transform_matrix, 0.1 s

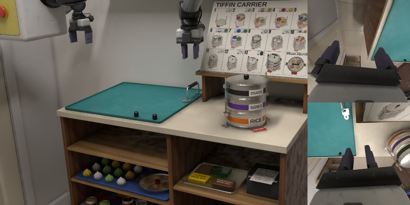R 516 -352 217, 0 0 -100, 26 -97 0, 32. L 559 300 238, 0 0 -100, 0 -100 0, 94. Base. Camera -860 -1215 532, 76 58 -29, 60 -80 -5
right matrix: 0.966 0.258 0.002 0.516 0.258 -0.966 -0.004 -0.352 0.001 0.005 -1.000 0.217; gripper: 0.032
left matrix: 1.000 0.001 -0.001 0.559 0.001 -1.000 0.000 0.300 -0.001 0.000 -1.000 0.238; gripper: 0.094
base: 0.000 0.000 0.000

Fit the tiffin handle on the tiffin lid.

right matrix: 0.981 0.195 0.000 0.551 0.195 -0.981 0.002 -0.319 0.000 -0.002 -1.000 0.203
left matrix: 1.000 0.001 0.000 0.559 0.001 -1.000 -0.001 0.300 0.000 0.001 -1.000 0.238
